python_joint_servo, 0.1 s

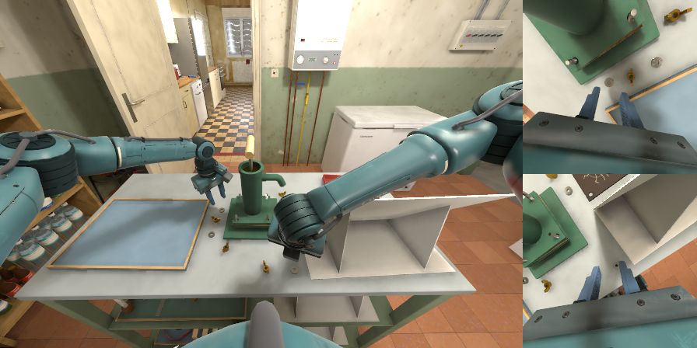R joints 109 19 -118 127 -105 75 -51, 366 -80 112, 33 -14 -93, -35 -94 1, 33. L joints 96 27 -115 70 105 -66 -96, 575 170 74, 4 -7 -100, -70 71 -8, 36. Torso joints 441. Base. Camera 117 2 524, 80 1 -59, 2 -100 0
right.servo_j([1.907, 0.339, -2.063, 2.216, -1.838, 1.314, -0.888])
right.gripper.move(0.033)
left.servo_j([1.672, 0.465, -2.013, 1.218, 1.832, -1.157, -1.677])
left.gripper.move(0.036)
torso.move(0.441)
base.move(0.000, 0.000, 0.000)

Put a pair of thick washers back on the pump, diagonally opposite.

right.servo_j([1.809, 0.375, -2.212, 2.242, -2.101, 1.158, -1.062])
left.servo_j([1.597, 0.455, -1.956, 1.074, 1.979, -1.193, -1.604])
